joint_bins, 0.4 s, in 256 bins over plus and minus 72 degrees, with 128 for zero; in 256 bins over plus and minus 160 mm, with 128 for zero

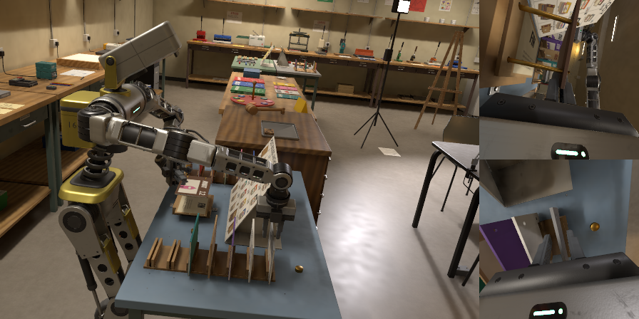R joints 90 23 -116 29 -57 78 90, 614 -289 108, 0 17 -99, 100 2 0, 30. L joints 38 59 -105 128 84 37 39, 285 33 107, 54 -84 0, 0 0 100, 5. Torso joints 438. Base. Camera 512 -1387 742, -1 94 -35, 99 5 10

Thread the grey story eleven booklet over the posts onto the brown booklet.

128 128 128 128 128 128 128 1 128 128 128 128 128 128 128 1 128 128 128 128
